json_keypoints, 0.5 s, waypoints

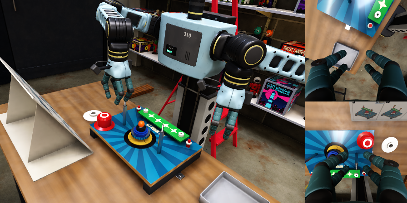R 480 53 185, 0 0 -100, 1 -100 0, 32, tips 19 -24 131, 19 24 130, -19 24 131, -19 -24 131. L 353 377 198, 0 0 -100, -91 -42 0, 42, tips 19 29 131, 19 -29 131, -19 -29 131, -19 29 131. Base. Camera 850 576 534, -63 -60 -49, -73 68 10
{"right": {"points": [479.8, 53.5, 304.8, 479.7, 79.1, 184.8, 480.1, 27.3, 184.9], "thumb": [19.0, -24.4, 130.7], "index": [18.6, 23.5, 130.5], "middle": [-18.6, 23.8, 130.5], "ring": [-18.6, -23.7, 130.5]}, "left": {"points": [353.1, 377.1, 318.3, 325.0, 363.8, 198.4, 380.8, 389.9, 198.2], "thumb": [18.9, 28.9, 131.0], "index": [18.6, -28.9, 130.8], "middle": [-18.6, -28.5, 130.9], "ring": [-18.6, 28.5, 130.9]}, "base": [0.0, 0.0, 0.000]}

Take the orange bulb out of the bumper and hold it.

{"right": {"points": [426.6, 144.9, 260.9, 426.4, 168.9, 140.7, 426.8, 119.3, 141.1], "thumb": [19.1, -22.9, 130.8], "index": [18.6, 22.7, 131.4], "middle": [-18.6, 22.8, 131.4], "ring": [-18.6, -22.7, 131.4]}, "left": {"points": [353.0, 376.6, 318.3, 324.7, 363.6, 198.3, 381.1, 390.1, 198.3], "thumb": [18.9, 29.3, 131.0], "index": [18.6, -29.4, 130.4], "middle": [-18.6, -28.7, 130.6], "ring": [-18.6, 28.7, 130.5]}, "base": [0.3, -0.2, 0.000]}
